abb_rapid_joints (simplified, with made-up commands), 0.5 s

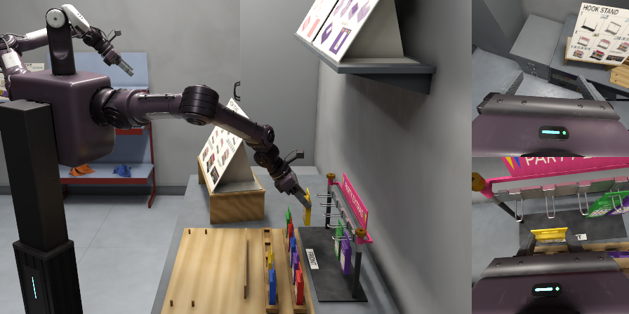R joints 35 104 -65 96 -37 -25 144, 386 -703 181, 32 -55 -77, -87 -50 0, 57. L joints 143 58 -121 97 -54 31 97, 587 220 510, 48 -50 -72, -72 -69 0, 110. Torso joints 850. Base. Camera -929 -1208 827, 81 48 -33, 51 -86 0
T_ROB_R: MoveAbsJ [34.8,104.4,-65.2,96.2,-36.9,-24.6,143.8], v10, fine, tool0;
T_ROB_R: g_MoveTo 57.1;
T_ROB_L: MoveAbsJ [143.3,58.4,-121.4,96.6,-53.5,31.4,96.9], v10, fine, tool0;
T_ROB_L: g_MoveTo 110.0;
Set_torso [850.1];
Set_base [0.0,0.0,0.0];

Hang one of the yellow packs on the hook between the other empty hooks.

T_ROB_R: MoveAbsJ [32.6,100.9,-67.6,91.6,-31.2,-24.5,141.3], v80, fine, tool0;
T_ROB_R: g_MoveTo 54.1;
T_ROB_L: MoveAbsJ [143.3,58.5,-121.5,96.6,-53.6,31.4,96.9], v10, fine, tool0;
Set_base [0.1,0.1,0.0];
